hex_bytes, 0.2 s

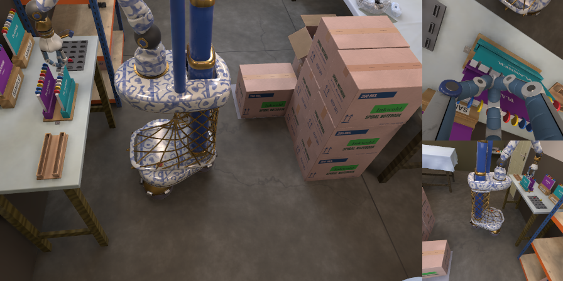R -603 969 1103, 1 100 1, 13 1 -99, 0, tips 0 -8 145, 5 6 144, -5 5 144. Base. Camera 1915, 4 80 59, 100 -6 0

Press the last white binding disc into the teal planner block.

8018A183C800800800BD5800800800800800800800800800800800800
